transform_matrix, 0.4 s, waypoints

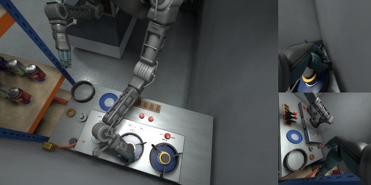R 435 -47 293, 41 2 -91, 30 94 15, 96, tips 15 -12 123, 21 106 124, 4 106 125, -13 107 122. L 548 550 148, 31 29 -90, 55 -83 -8, 0, tips 14 -41 123, 25 -54 125, 6 -55 125, -11 -43 56. Base. Camera 500 552 917, -31 -27 -91, -72 70 4
right matrix: -0.864 0.298 0.405 0.435 0.334 0.942 0.018 -0.047 -0.377 0.151 -0.914 0.293; gripper: 0.096; thumb: 0.015 -0.012 0.123; index: 0.021 0.106 0.124; middle: 0.004 0.106 0.125; ring: -0.013 0.107 0.122
left matrix: 0.775 0.550 0.312 0.548 0.472 -0.831 0.293 0.550 0.421 -0.080 -0.904 0.148; gripper: 0.000; thumb: 0.014 -0.041 0.123; index: 0.025 -0.054 0.125; middle: 0.006 -0.055 0.125; ring: -0.011 -0.043 0.056
base: 0.000 0.000 0.000

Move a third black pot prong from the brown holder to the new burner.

right matrix: -0.864 0.298 0.405 0.435 0.334 0.942 0.018 -0.046 -0.377 0.151 -0.914 0.293
left matrix: 0.774 0.550 0.313 0.548 0.472 -0.831 0.293 0.550 0.422 -0.079 -0.903 0.146; thumb: 0.020 -0.077 0.103; index: 0.019 -0.036 0.116; middle: 0.005 -0.037 0.114
